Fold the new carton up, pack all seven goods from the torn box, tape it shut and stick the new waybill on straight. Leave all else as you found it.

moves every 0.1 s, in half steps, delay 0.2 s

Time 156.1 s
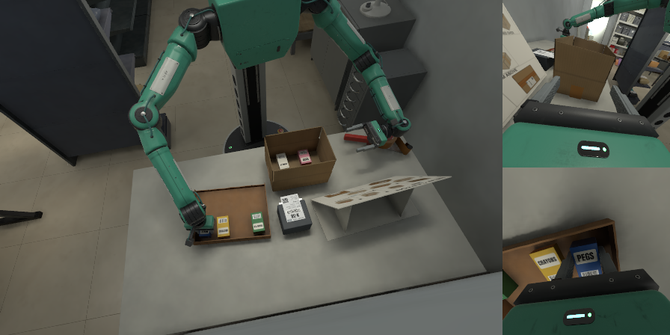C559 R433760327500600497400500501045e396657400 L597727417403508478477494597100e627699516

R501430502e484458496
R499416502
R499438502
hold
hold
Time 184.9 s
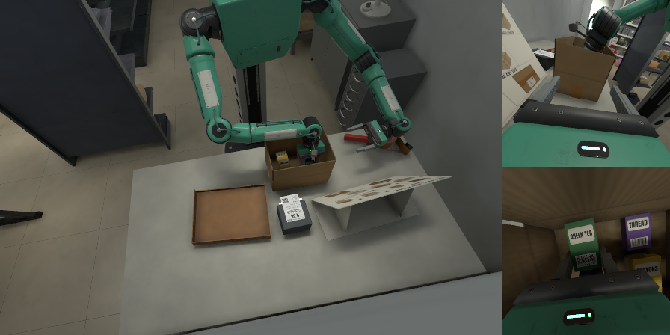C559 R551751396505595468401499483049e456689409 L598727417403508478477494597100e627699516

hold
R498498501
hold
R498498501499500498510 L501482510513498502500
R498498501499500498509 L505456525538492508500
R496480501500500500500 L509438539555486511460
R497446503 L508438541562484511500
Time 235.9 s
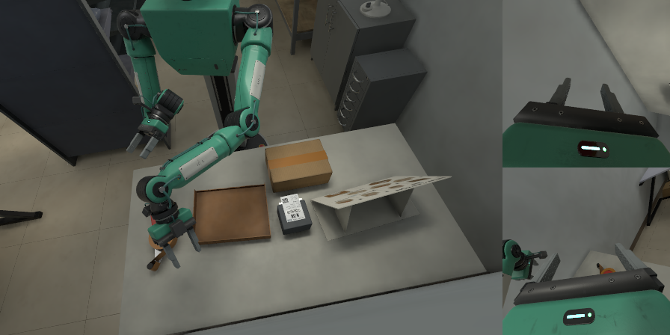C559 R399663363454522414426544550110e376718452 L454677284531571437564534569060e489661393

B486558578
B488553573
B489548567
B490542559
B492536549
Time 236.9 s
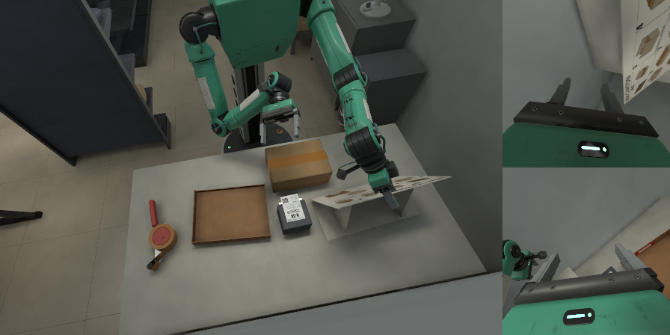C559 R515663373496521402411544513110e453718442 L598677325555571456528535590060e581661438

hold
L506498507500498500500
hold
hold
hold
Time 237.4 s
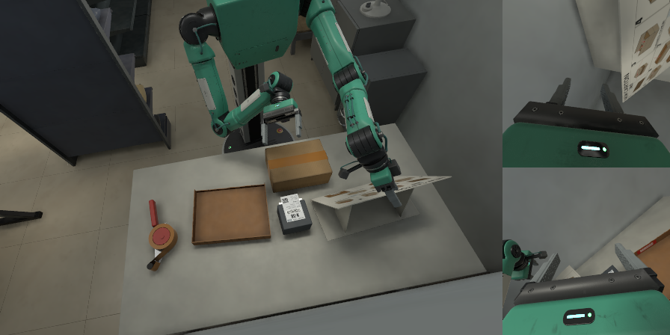C559 R515663373497521402411544513110e454718442 L599676325555571457527534590060e582661439

R453488518490520486500
R410476535477540471460
R395462546466548464460
R398452545461546466460
R408444542457540467460
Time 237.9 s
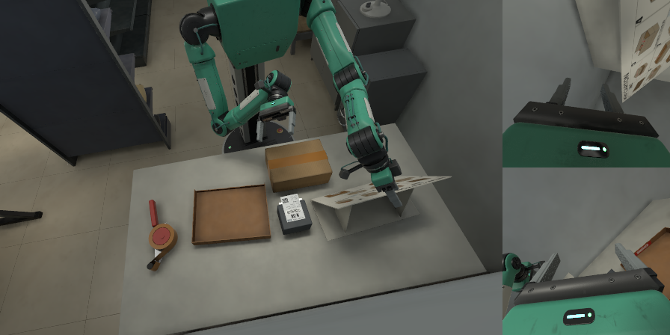C559 R506661376485515402418554521104e452720445 L599677325556571457527534590060e581661438

R416438541451536469464e476500490
R425430541445530470500e473494479
R433426541443524471500e471490471
R442424538440518472500e469484465
R453426533436512475500e467480460
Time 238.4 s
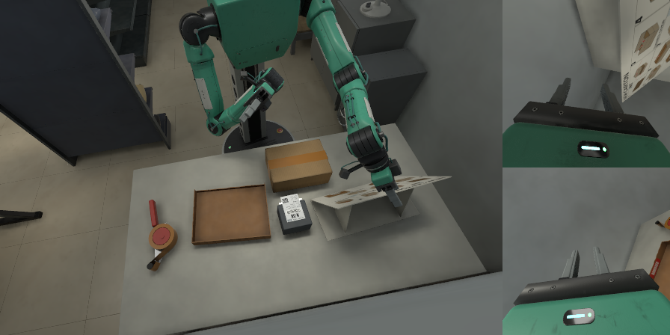C559 R483646386454487412446582516028e446721446 L599677325556571457527534590060e581661438

R464428527435504478500e464478454
R473432523436496479500e461474451
R480436518436490481500e458470450
R485440513437486483500e459466452
R489446505439480483500e459464452
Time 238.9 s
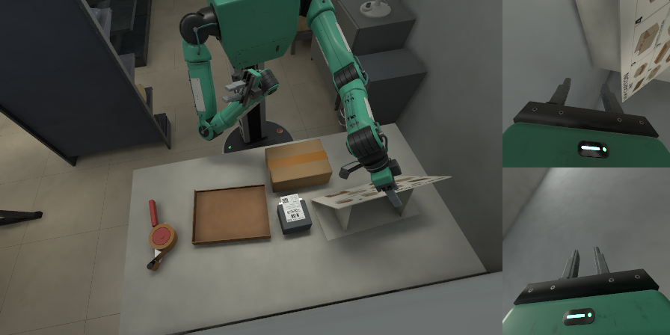C559 R472628393441455433467589470028e437716436 L599676325556571457527534590060e581661438

R493452498441474484500e459462454
R497458488443468483500e458460456
R499464482445464485500e461460459
R502472472451458483500e465464467
R505482461456452484500e469468472
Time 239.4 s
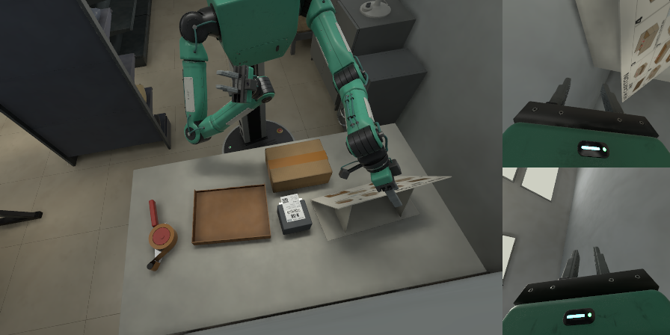C559 R469615393443433452491563423028e426707424 L598676325556571457527534590060e581661438

R507494448463446480500e475474478
R507506438472444477500e481482485 L501498504
R507520431481442472500e492490494
R509534426488442468500
R513548425495444462500
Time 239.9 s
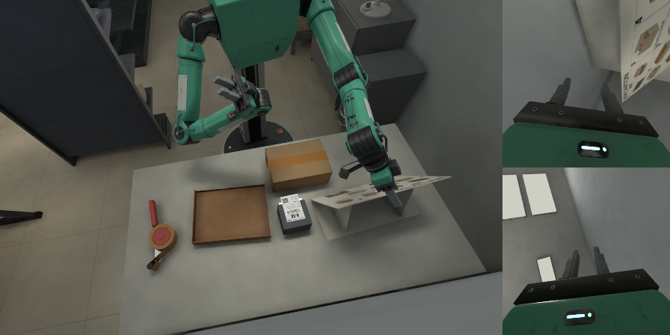C559 R470612381450426456537528411028e419699417 L598676325556571457527534590060e582661438

R516560426500446458500
R519568430504446457500
R520578434508448456500e514520519
R525588445513454452500e524526524
R530600454518460449500e534534532
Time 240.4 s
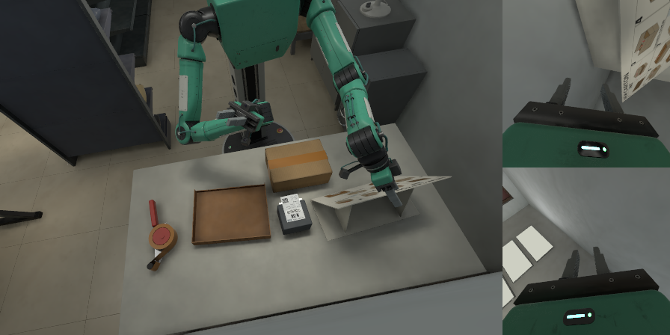C559 R474625361453440435580503440028e421702420 L599676325556571457527534590060e582661438

R536604458520462446500e535534535
R539606461520462446500e532534538
R542610473521468444500e538534543
R547618488525474443500e545536547
R551616497527476442500e546534551
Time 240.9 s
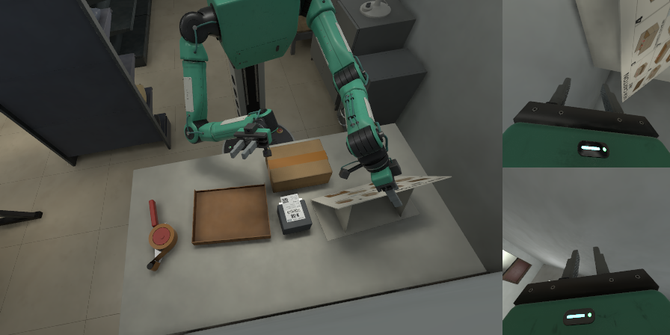C559 R481651348461471413590468470028e427710428 L599676325556571457527534590060e582661438

R555616503529478443500e543532552
R556616506529480443500e541530553
R561614515529482441500e540528557
R563610529530486441500e545526560
R567604543535492444500e550522564
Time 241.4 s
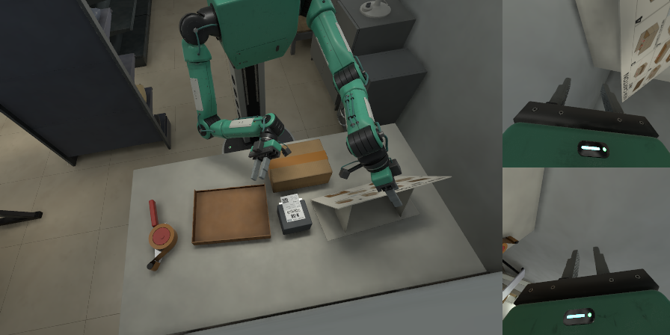C559 R495682346475511404569432475028e438719442 L599676325556571457527534590060e582661438

R572606552537494443500e553520566
R574602553535494444500e546516566
R572600554535494444500e538514564
R567592549534494446500e530510558
R543560533523496464500
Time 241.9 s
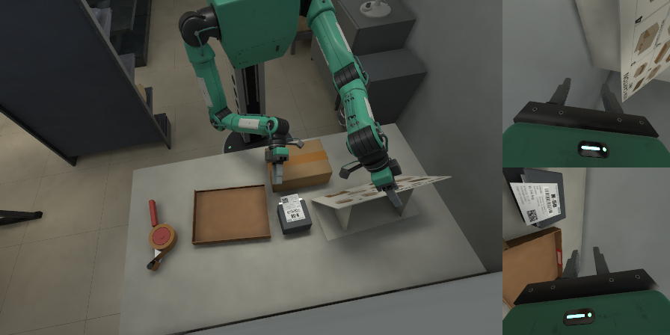C559 R513711356498547412530416455028e450725459 L599676326556571457527534590060e582661438

hold
R501500502
hold
hold
hold
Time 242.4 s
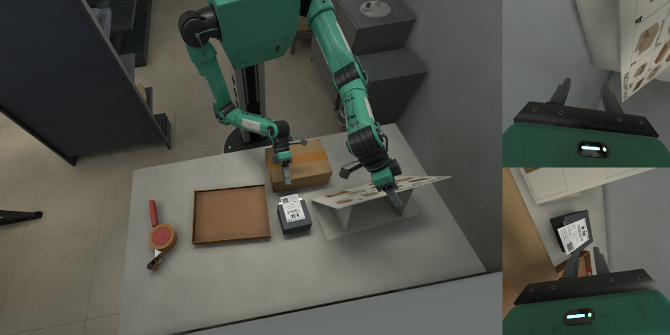C559 R522724363514559421510419442028e454727468 L599676325556571457527534590060e581661438

R501496502
R501494502
R501496502
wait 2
R502524506494498500500
R503552510489498497500
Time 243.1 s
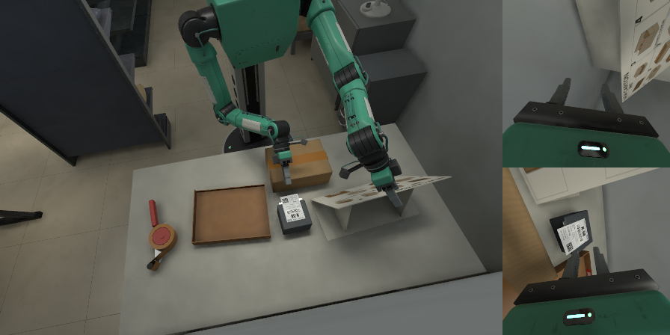C559 R523723363514559420510419442028e454727468 L599676325556571457527534590060e581661438

R501568512485498498500e467510531
R503564512485496498500e469508524
R504560505487496498500e480504516
R503550497491498497500e492502507
R505556482
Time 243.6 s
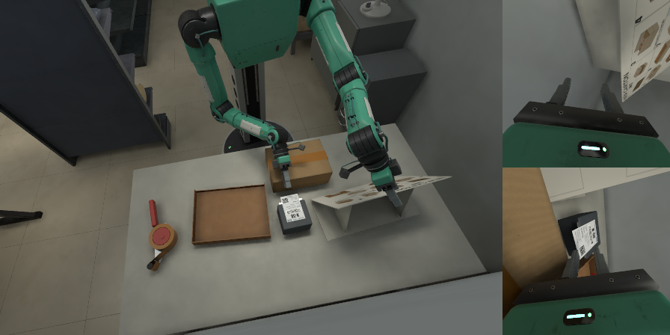C559 R524736365517549415510413451025e449729474 L599676326556571457527534590060e581661438

R507560469
R508558456
R506556450492504500476
R502550456
R497540463
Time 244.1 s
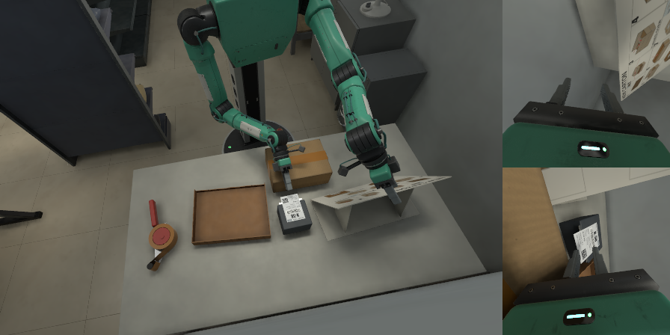C559 R525738363520553417510415448024e449728471 L598675327556571456527535590060e581660438

R494530473480506496500
R491526478
hold
R491524478
R492512479
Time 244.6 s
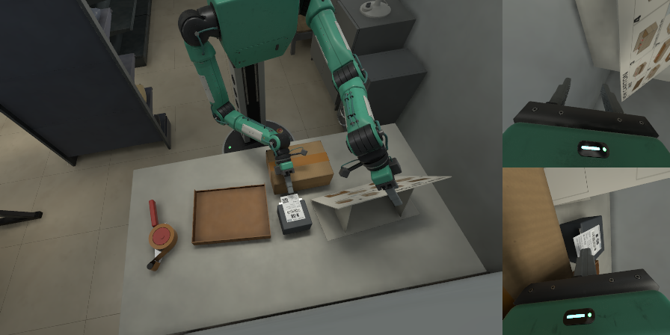C559 R526739360519556419512417446000e451727468 L599676326556571456527534590060e581660438

R490498482e490502509
R491484484e492502509
R491470490e494502508
R490456507e496502514
R490444524e496502516
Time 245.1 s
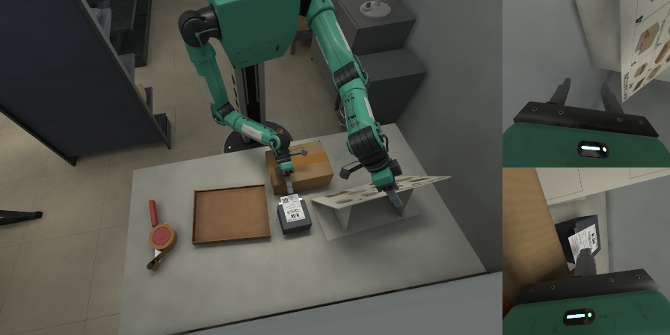C559 R526737359518552417511415449000e450727468 L599677325556571457527534590060e581660438

R491438534e498502515
R493442533e501500510
R496466520e501500504
Re502498499
hold
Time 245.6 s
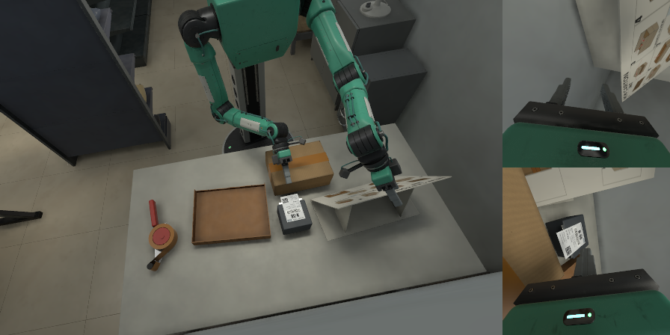C559 R524724365518547414509412454000e449728472 L599676326556571457527534590060e582661438

hold
hold
hold
R489486512522492489500 L499490517503526495500
R478474523542484479540 L499484532505554490470
R464470534553480474540e479498464 L503484551505566488500
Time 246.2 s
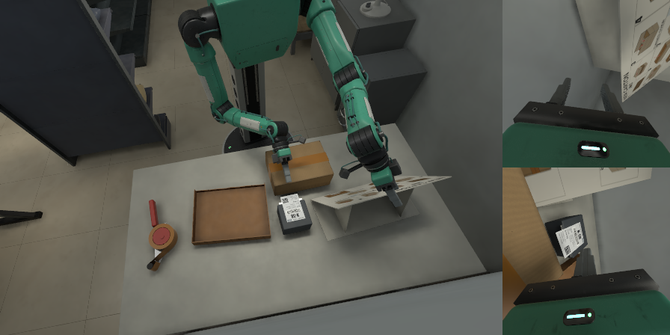C559 R524724365518548414509412453000e449728472 L598676326555571456528534590060e581660438

R456480542555478475540 L504486562505568488500
R447492545555476475540 L503492572506568486500e594544577
R441504549555476473540 L502496583506568486500e593534583
R438522550553478474529 L503502593507568488500e589530590
R436536552555478475500 L503508601507568488500e587524595
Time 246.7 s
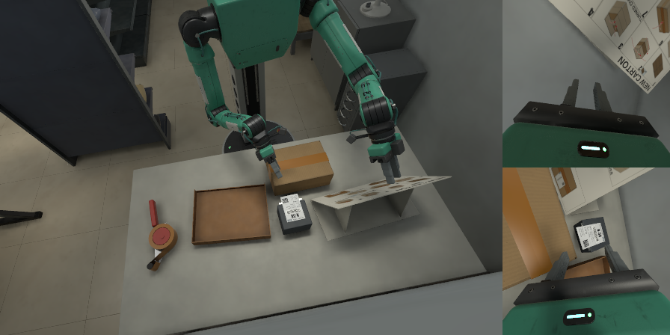C559 R513719374545574450504442419081e444728466 L599673340530569434577524560030e603675454

R441556549555478475500 L505512607507568488500
R447574545555478473500 L504518613507568488500
R459594537551480475500 L505522617507568489500
R469598530546482478500 L506528619507568489500
R482564518530488487500 L506532619507566488500
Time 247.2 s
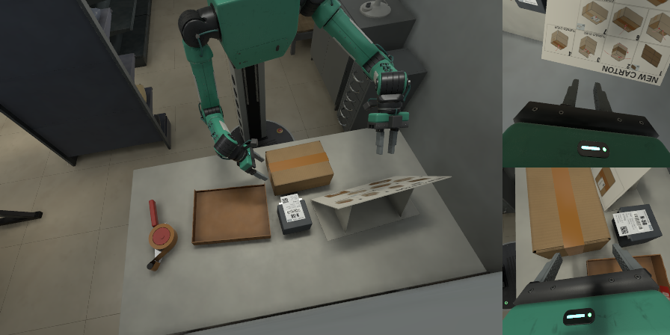C559 R498733386568573497513484402100e435729469 L600676367496571430599511506030e625680480

L507540621507568488500
R499500502 L505544617507568488500
L507548615507568488500
L507554608507568488500
L507560600507568488500
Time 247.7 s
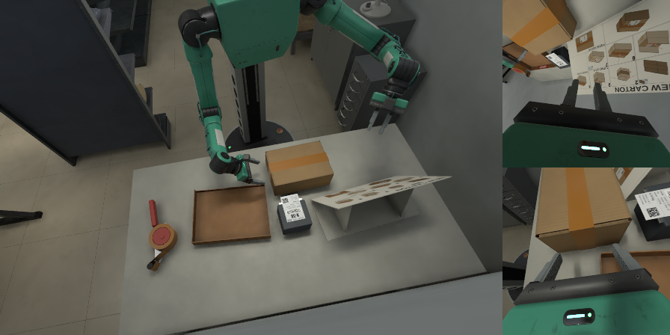C559 R496744389573567515519500402100e433729469 L602686397466577446586502449030e639678508

L506566590507568488500
L504570582509568487500
L504576570509568487500
L504572555507562488500
L501546533504540493500
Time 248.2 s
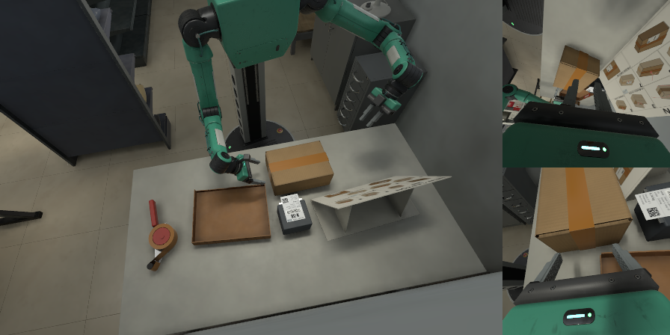C559 R496744389573567514519500402100e433729469 L604701419452583473547499412030e643675523

L498516515
hold
hold
L498498501
hold
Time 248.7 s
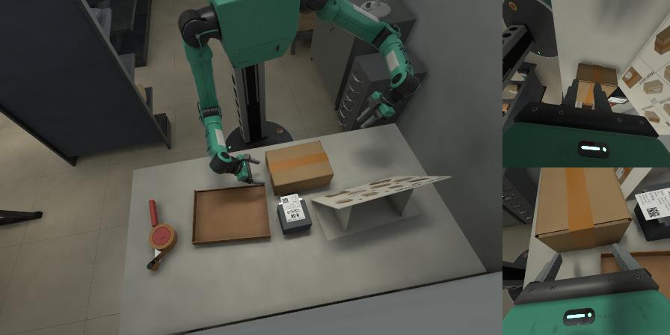C559 R496744389573567514519500402100e433729469 L604711427451587490519500402030e643676523

R498500501
R496502499 L498498499
hold
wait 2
R516510506
R532522509500498500500
